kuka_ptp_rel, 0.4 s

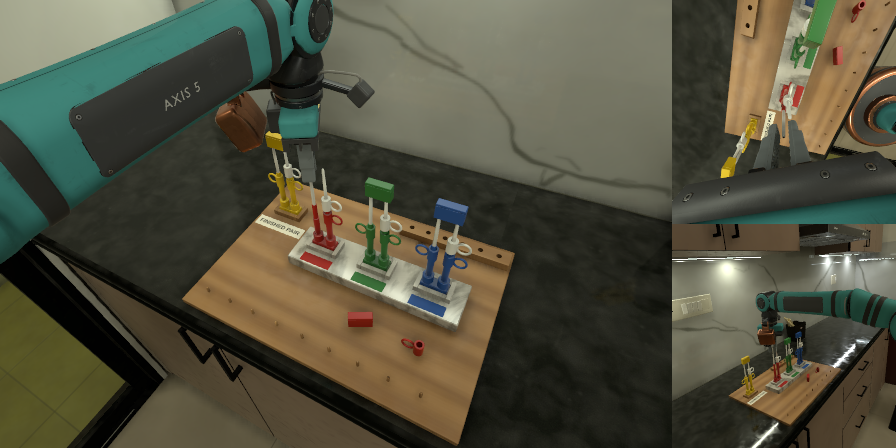R joints 18 11 80 0 89 -120, 734 -215 215, 0 1 -100, -98 -22 0, 14. Camera 286 -381 587, 66 19 -72, 22 -97 -6

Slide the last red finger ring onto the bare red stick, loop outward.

PTP_REL {A1 1.78, A2 -0.29, A3 -5.92, A4 -0.74, A5 6.01, A6 1.16}
